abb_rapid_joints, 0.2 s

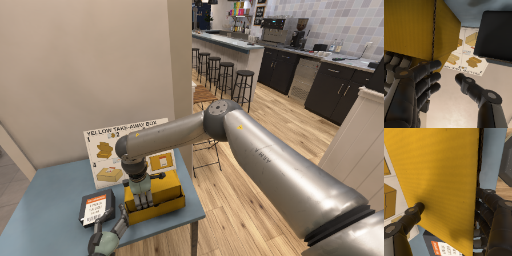R joints 97 2 -119 76 -61 2 -12, 605 8 115, 20 0 -98, -98 4 -20, 81, tips 0 -51 145, 23 47 146, 0 48 147, -23 48 147. L joints 30 45 -94 104 58 -14 -47, 561 117 114, 94 -35 -5, 35 94 -4, 24, tips 0 22 145, 23 -20 147, 0 -20 146, -23 -20 146. Torso joints 788. Base. Camera 132 -30 734, 78 -29 -56, -35 -94 0
T_ROB_R: MoveAbsJ [97.0,1.9,-118.5,75.5,-61.2,2.4,-12.5], vmax, fine, tool0;
T_ROB_R: g_MoveTo 81.2;
T_ROB_R: Set_thumb [0.0,-51.1,144.9];
T_ROB_R: Set_index [23.0,47.4,146.1];
T_ROB_R: Set_middle [0.0,47.8,146.8];
T_ROB_R: Set_ring [-23.0,47.8,146.8];
T_ROB_L: MoveAbsJ [30.3,45.0,-93.6,103.6,57.8,-14.1,-46.9], vmax, fine, tool0;
T_ROB_L: g_MoveTo 23.9;
T_ROB_L: Set_thumb [0.0,21.6,144.8];
T_ROB_L: Set_index [23.0,-20.2,146.9];
T_ROB_L: Set_middle [0.0,-20.0,146.3];
T_ROB_L: Set_ring [-23.0,-20.1,146.2];
Set_torso [787.6];
Set_base [0.0,0.0,0.0];

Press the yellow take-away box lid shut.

T_ROB_R: MoveAbsJ [96.2,1.1,-118.5,72.5,-62.0,6.2,-14.4], vmax, fine, tool0;
T_ROB_R: g_MoveTo 79.6;
T_ROB_R: Set_thumb [0.0,-49.7,145.8];
T_ROB_R: Set_index [23.0,50.0,146.1];
T_ROB_R: Set_middle [0.0,48.4,146.6];
T_ROB_R: Set_ring [-23.0,46.8,146.8];
T_ROB_L: MoveAbsJ [30.2,44.7,-93.7,103.3,57.7,-14.4,-47.4], vmax, fine, tool0;
T_ROB_L: g_MoveTo 24.5;
T_ROB_L: Set_thumb [0.0,22.0,144.9];
T_ROB_L: Set_index [23.0,-25.1,148.4];
T_ROB_L: Set_middle [0.0,-20.2,146.3];
T_ROB_L: Set_ring [-23.0,-20.0,146.3];
Set_base [0.0,-0.1,0.0];
